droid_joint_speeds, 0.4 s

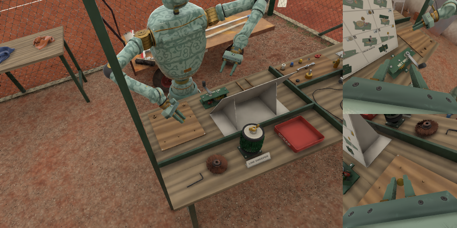R joints 97 59 -111 103 -107 32 -2, 568 -233 72, 50 45 -74, 67 -74 0, 19. L joints 134 60 -147 134 50 -10 -130, 430 138 159, 40 -71 -58, -83 -55 8, 54. Torso joints 320. Base. Camera 1354 -483 1025, -66 16 -73, 39 91 -15

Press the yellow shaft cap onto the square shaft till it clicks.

[0.07, -0.19, 0.06, 0.48, -0.68, 0.27, 0.71, 0.91, 0.25, 0.14, 0.05, -0.10, 1.10, -0.68, -0.36, 0.48, 0.000, 0.000, 0.000, 0.000]
